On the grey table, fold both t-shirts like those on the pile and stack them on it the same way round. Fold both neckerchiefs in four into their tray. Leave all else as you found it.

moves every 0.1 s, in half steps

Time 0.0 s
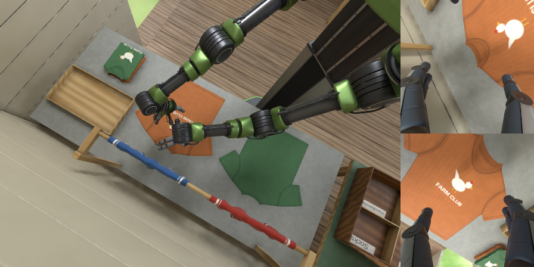C576 R471746335500600500407500462126t500425646i512574647m488574647e522659374 L478745301453588493581546536126t500575645i512426647m488426647e575699312

R507496505t500501500i500499500m500499500 L502498502t500499500i500501500m500501500
R503496504500502502500t500509500i500491500m500491500 L503498495500498500500t500491500i500509500m500509500
R496498501499506506500t500512500i500488500m500488500 L506500487500494500500t500488500i500512500m500512500
R483500497498512514500t500511499i500489499m500489499e505520505 L512500474502488502500t500489500i500511500m500511500
R472504493497520521500t500510499i500490499m500490499e498506502 L516502461503482504500t500489500i500511500m500511500
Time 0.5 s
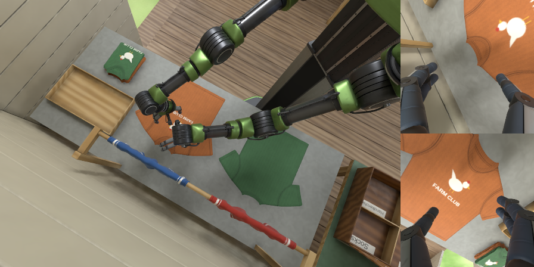C576 R469746334496600500406496466105t500438646i512560647m488560647e523661375 L478746298453588492579546539107t500562646i512439647m488439647e575699312

R464506490496526525500t500511500i500489500m500489500e503512504 L520502450505476503500t500489500i500511500m500511500
R460508489497530529500t500512500i500488500m500488500e512536508 L525506443505472503500t500489500i500511500m500511500
R465510488495532531500t500512500i500488500m500488500e527576516 L529506442505468503500t500489500i500511500m500511500
R476512490496534533500t500512500i500488500m500488500 L531506446505468503500t500489500i500511500m500511500
R489512494495538531500t500512500i500488500m500488500 L534506452507466503500t500489500i500511500m500511500
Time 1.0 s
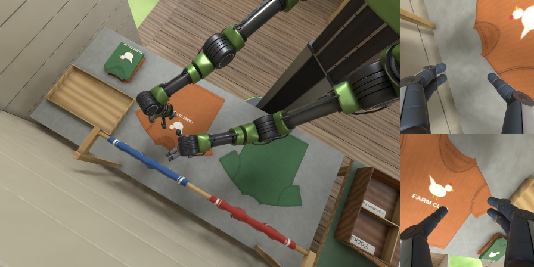C576 R461748332477597500404478485070t500456645i512543647m488543647e526671377 L483747288453587486569546555072t500545646i512456647m488456647e580702308

R499512496497540529500t500512500i500488500m500488500 L535506455507466503500t500489500i500511500m500511500
R503510495496542525500t500512500i500488500m500488500 L538506459508466501500t500489500i500512500m500512500
R507512495496542525500i500492500m500492500 L540508463508466501500t500488500i500512500m500512500
R513512496494544521500t500507499i500494499m500494499 L543506464508466501500t500496499i500503499m500503499
R521514494493544519500t500503500i500497500m500497500 L543508468510466500500t500487497i500509498m500509498
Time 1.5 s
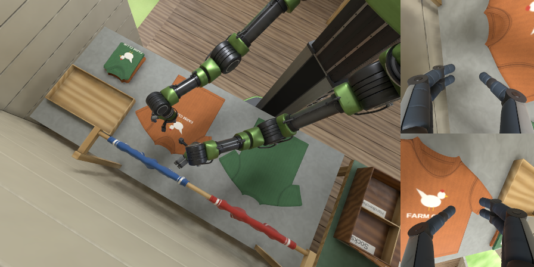C576 R461751331463593507408462513042t500470645i512529646m488529646e535686380 L490748280456588480555544571045t500531645i512470646m488470646e586706306

R535514494491546518500t500506498i500495499m500495499 L546506470510464500500t500496499i500503499m500503499
R549514492491546516500t500515496i500489498m500489498 L548506474510464500500t500489497i500509498m500509498
R565514491488546514500t500503500i500498500m500498500 L551506475510464498500t500502501i500501501m500501501
R577514487488546510500t500507499i500494499m500494499 L553506477512464498500t500495500i500503500m500503500
R591514486487544508500t500493502i500504501m500504501 L553508479514462498500t500504502i500498501m500498501
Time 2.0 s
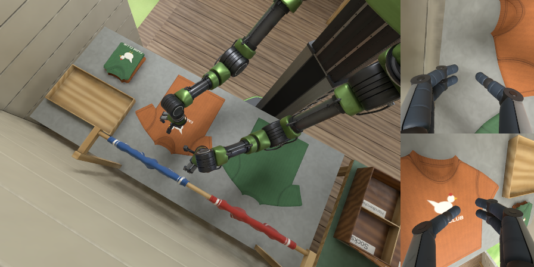C576 R471754329457589513421456542025t500480644i512522645m488522645e547699384 L499750274462589477536538585030t500523644i512476646m488476646e592710305

R601514485485544507500t500494502i500503501m500503501 L555506480514462498500
R613514483484542503500 L555506487514462498500
R619514484484540501500 L555504491514464498500
R625512485483538497500 L554504495514466498500t500501500
R629512486483536497500 L552502497514468498500
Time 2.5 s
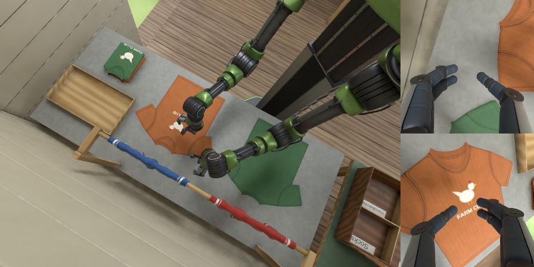C576 R493757325460590515436460566035t500473646i512525646m488525646e562710390 L510751272469592477515529595035t500527645i512474646m488474646e600714305

R629510486485532494500 L548502498513470496500
R630508488485528492500 L547502500513472496500
R629506492486526490500 L545502502513474496500
R629504494486524488500 L543500505513474496500
R630502498486522488500 L542500507513474496500
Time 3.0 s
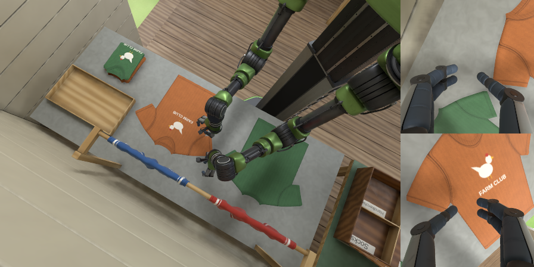C576 R515758323466593514447469579035t500473646i512525646m488525646e576717397 L518752271475595480499521598036t500527645i512474646m488474646e606717306

R630500500485520486500 L540498507511476496500
R630500502485518486500 L540498509511478496500
R631498504487516484500 L538498510511478496500
R629496508489514484500 L536498510511478496500
R630496510489514484500 L537498512511478496500
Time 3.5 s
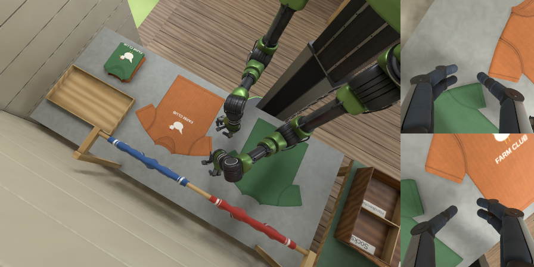C576 R543758323477597508455482588035t500473646i512525646m488525646e586722407 L526752273480597485483512598036t500527645i512474646m488474646e611719307

R628494515489512482500 L535496512511480496500
R627492517491510481500 L535496512511480496500
R625490521490508479500 L535496514513482496500
R624488525492508479500 L535496514511482496500
R620486528493506481500 L533494515511482496500
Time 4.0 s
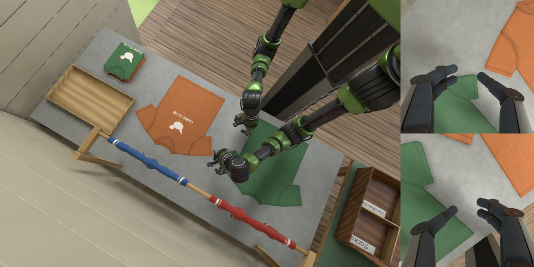C576 R567757326490599503460493591035t500473646i512525646m488525646e593724418 L532752275485598490471505595036t500527645i512474646m488474646e615720309

R613486529493506481500 L531496513511484496500
R598486528493504483500 L524494512510486498500
R579488525496504487500 L520496511508488499500
R554490517496504490500 L514496510
R530494511499502494500
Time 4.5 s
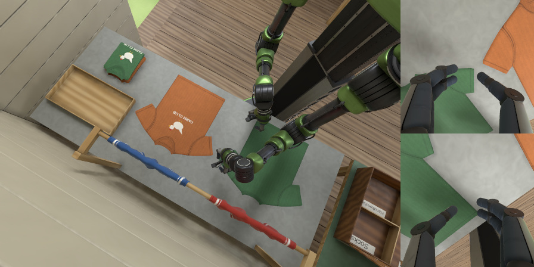C576 R584754331499600500462500593035t500473646i512525646m488525646e597724427 L536751277486599494463500593036t500527645i512474646m488474646e619721310

L505498503
hold
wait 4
R503498504 L503496504
hold
hold
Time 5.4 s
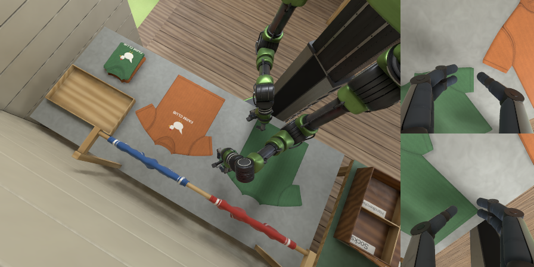C576 R585754331500600500462500593035t500473646i512525646m488525646e597724428 L537751278487599495462500593036t500527645i512474646m488474646e619721310

L503498504
hold
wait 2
B500500501
B498502507
B495505519
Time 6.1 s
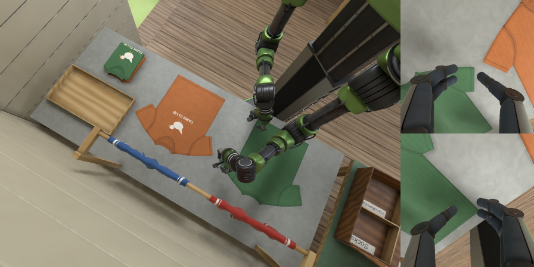C576 R585754330500600500461500592035t500473646i512525646m488525646e597724427 L538751277487599494461500592036t500527645i512474646m488474646e620721310

B492508533
B489511545
B485514556
R504500499 B482517565
B481518573
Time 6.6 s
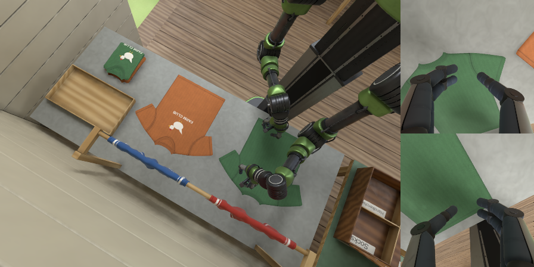C576 R605754319500600500445500583035t500473646i512525646m488525646e598724418 L569751257488599492445500583036t500527645i512474646m488474646e641721306

B480519578
B479519581
B478519581
B479519579
B481518574
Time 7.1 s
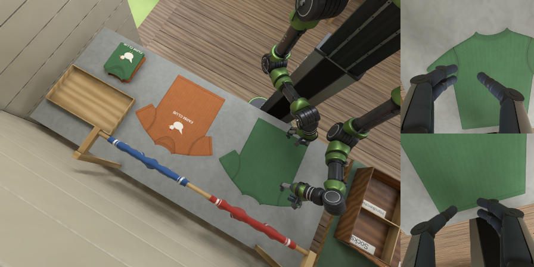C576 R638754309500600500423500564035t500473646i512525646m488525646e603724401 L621751239491599489423500564036t500527645i512474646m488474646e676721306

B483517568
B484515560
B487512549
B491509537
B494506524
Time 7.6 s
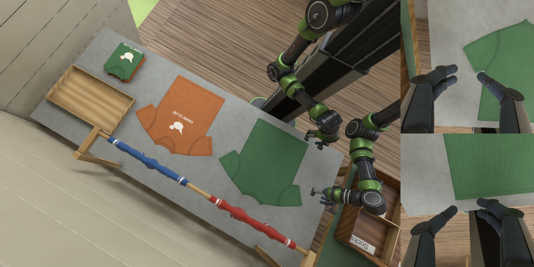C576 R661754307500600500413500549035t500473646i512525646m488525646e610724391 L656751236493599487413500549036t500527645i512474646m488474646e699721312

B497503512
hold
hold
hold
hold
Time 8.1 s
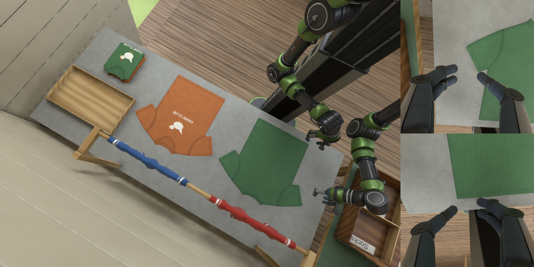C576 R661754307500600500412500548035t500473646i512525646m488525646e610724390 L658751236493599487412500548036t500527645i512474646m488474646e702721313

hold
R503504504t500504500i500497500m500497500 L492506499502500500500
R504512501t500504499i500498500m500498500 L481518495504500497500
R506526501t500510497i500493498m500493498 L466534490508500497500
R508536501t500503500i500499500m500499500 L457548487509500494500
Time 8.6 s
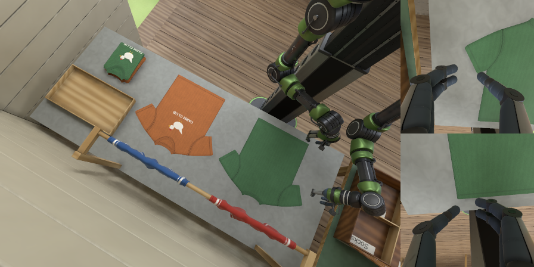C576 R662756307500600500412500548024t500480644i512521646m488521646e610724390 L655754235494599490413500548036t500527645i512474646m488474646e701721312

R511550502t500506498i500495499m500495499 L451562486513500494500
R511560502t500496501i500501501m500501501 L451574488513500492500
R511570502t500496501 L456580491513502492500
R509574503 L465584496511502494500
R509576503 L474584500510500496500
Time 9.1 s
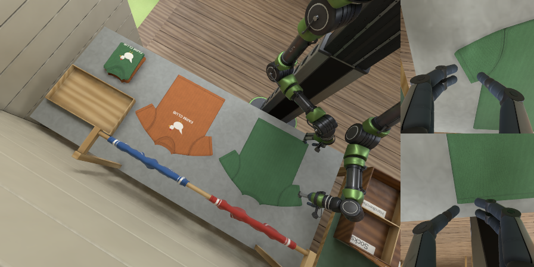C576 R664769307500600500412500548027t500477645i512521646m488521646e610724392 L647768233499600499413500549036t500527645i512474646m488474646e696718305

R507576505 L482580503
R505568503 L489568504502500500500
R503556504 L492552503
R501536504 L496532503
R501518504
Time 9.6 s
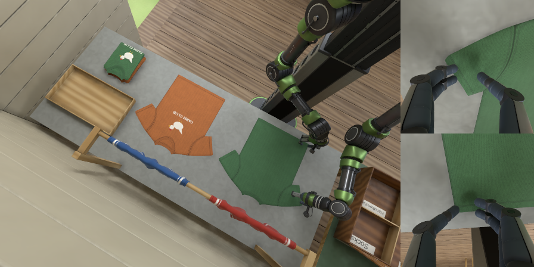C576 R665780307500600500412500548028t500477645i512522646m488522646e609724392 L645780233500600501413499549036t500527645i512474646m488474646e695718303

hold
hold
hold
R500500502500502500500 L500500502
R502508500 L499508496
R502514498 L499516492498500498500
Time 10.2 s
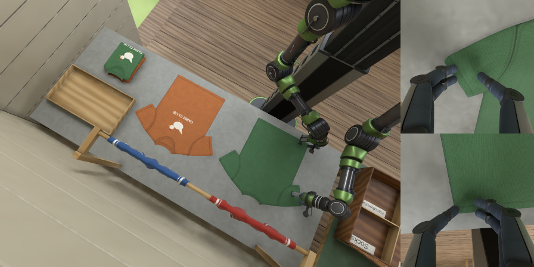C576 R665781307500600500413500549028t500477645i512522646m488522646e609724392 L645781233500600500413499549036t500527645i512474646m488474646e695718303

R501516496 L501516492
R500514498 L499514496
R500512500 L500510500
R500508502 L500508502
R500508502
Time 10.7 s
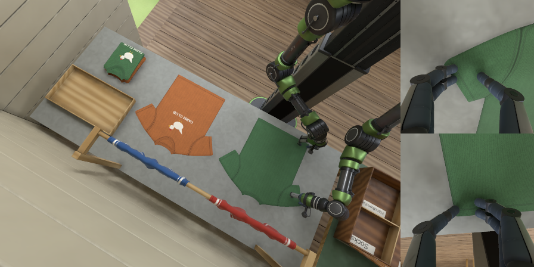C576 R665783307500600500413500549028t500477645i512522646m488522646e609724392 L644783231500600499413501549035t500527645i512474646m488474646e694717302

hold
Lm500500501
R500506502m500501501 Li500500501
hold
Ri500501501 Lt500501501m500499501
hold
Rt500500501 Li500499500
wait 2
R498506502t500504500i500497501m500497501 Lt500496500i500504500m500504500
Rt500506500i500495500m500496500 L498504502t500495500i500505500m500505500
R497504505i500495500m500495500 L499504504t500495500i500505500
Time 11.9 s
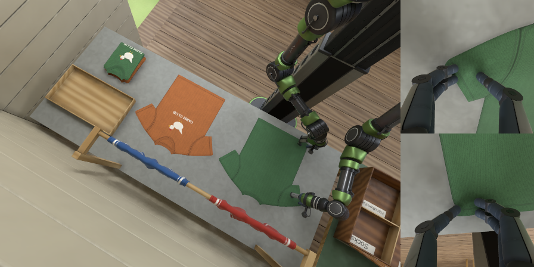C576 R665783307500600500413500549023t500480646i512520647m488520647e610724391 L644783231500600499413500549031t500525646i512477647m488477646e694717302

R495504505t500506500i500495500m500495500 L497504505t500495500i500505500m500505500
R495504505t500506500i500495500m500496500 L497504507t500495500i500505500m500505500
R495504505t500506500i500495500m500496500 L497504507t500495500i500505500
R495504505t500506500i500495500m500496500 L495504507t500495500i500505500m500504500
R493506507t500505500i500495500m500496500 Lt500495500i500505500m500504500
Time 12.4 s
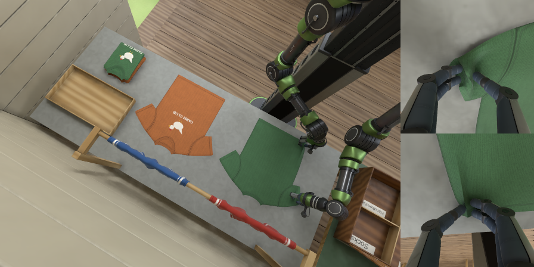C576 R664783307500600500413500549008t500489646i512513646m488514646e609724392 L643783232500600499413500549018t500518646i512483647m488483646e694717302

R493504507t500505500i500495500m500496500 L495504507t500495500i500505500m500504500
R493504507t500505500i500495500m500496500 L497506507t500495500i500505500m500504500
R493506507t500505500i500495500m500496501 L495506507t500495500i500505500m500504500
Rt500506500i500495500m500496501 L497504507t500495500i500505500m500504500
R497506505t500501499i500494500m500495500 L497504507t500495500i500505500m500504501
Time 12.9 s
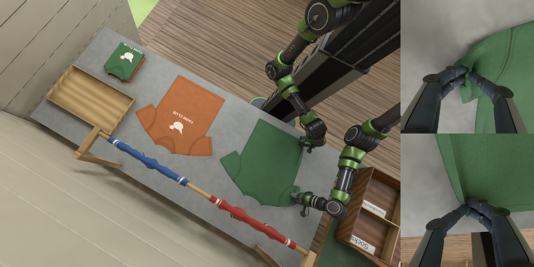C576 R663783308500600500413500549000t500493647i512509647m488510647e609724393 L642783232500600499413500549004t500511645i512490647m488488646e693717302

Ri500493499m500493499 L497506507t500495500i500505500m500504501
Ri500495499m500493499 Lt500495500i500506500m500505500
Ri500498499m500493499 Lt500494500i500506500m500506500
R500506502t500512494i500491496m500493496 L501506504t500499499i500507499
R500504502t500521489i500484493m500486493 L503506504i500502499m500506499
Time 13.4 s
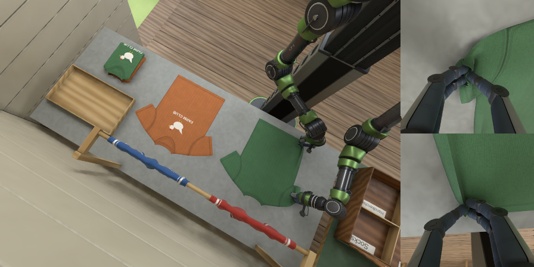C576 R663783308500600500413500549000t500491647i512506647m488506647e609724393 L642783233500600499413501549000t500508647i512494648m488492648e693717302

Rt500528483i500479489m500480489 Lt500493497i500507497m500505498
Rm500480490 Lt500482492i500513493m500511494
Lt500474486i500520490m500517491
Rm500481490 L501504504t500472484i500522488m500520489
L501504504t500473484
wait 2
R499502504 L499498506
